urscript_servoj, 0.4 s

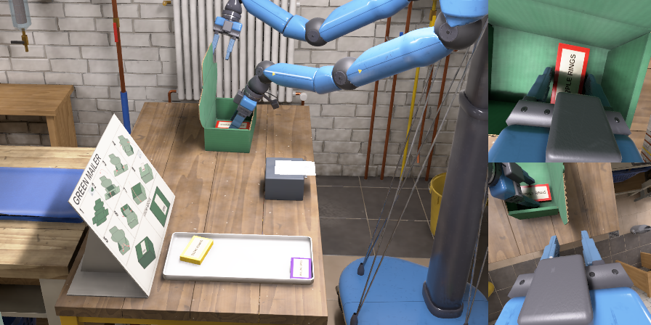R joints 27 50 64 33 -107 -101, 687 -394 207, 29 43 -85, 96 -13 27, 45. L joints -42 50 33 -19 -60 42, 639 -208 24, 48 -6 -88, -12 -99 0, 67. Torso joints 721. Base. Camera 644 1732 1008, -2 -86 -51, -100 2 0
servoj([0.4698, 0.8747, 1.1190, 0.5722, -1.8633, -1.7691]) # right
rq_move(134) # right
servoj([-0.7378, 0.8672, 0.5713, -0.3316, -1.0409, 0.7250]) # left
rq_move(73) # left
set_torso([0.721])
set_base([0.000, 0.000, 0.0000])

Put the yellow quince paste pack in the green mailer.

servoj([-0.7311, 0.7819, 0.9870, -0.2842, -1.3608, 0.6090]) # left
rq_move(40) # left
